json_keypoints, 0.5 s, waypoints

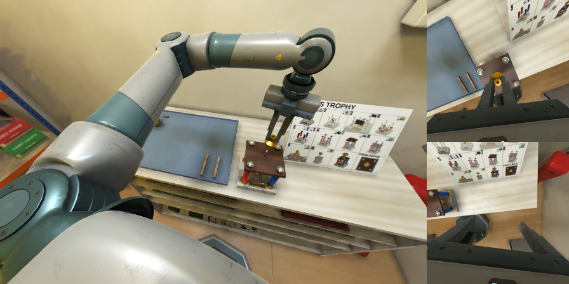R 527 -373 355, 0 0 -100, 0 -100 0, 128. L 514 10 246, 1 0 -100, -1 -100 0, 19. Head 28 49. Camera 125 35 603, 58 31 -75, 47 -88 0
{"right": {"points": [527.4, -372.7, 475.0, 527.1, -298.6, 355.1, 527.1, -446.6, 354.9]}, "left": {"points": [513.3, 9.6, 365.6, 513.8, -9.3, 245.6, 514.2, 29.4, 245.7]}, "head": [0.485, 0.850]}

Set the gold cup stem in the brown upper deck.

{"right": {"points": [527.3, -372.5, 475.0, 527.1, -298.5, 355.0, 527.1, -446.5, 355.1]}, "left": {"points": [497.7, 11.1, 337.6, 497.4, 1.1, 217.6, 497.6, 21.1, 217.6]}}
